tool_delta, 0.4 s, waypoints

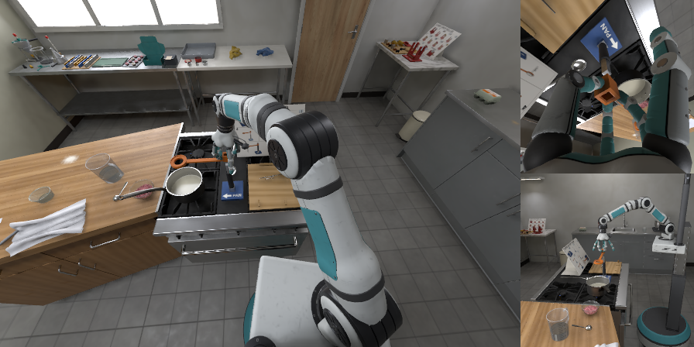R -154 609 573, -14 99 -1, -99 -14 -6, 25, tips 0 -21 145, 90 -29 145, 11 17 146, -11 17 146, -89 -29 145. Base. Head 8 52. Camera 908, 0 79 61, 100 0 0

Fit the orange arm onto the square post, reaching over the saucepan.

R503500509497500499485t500523487i501500500m497479489r504478488l500500500 B500500500 E499500
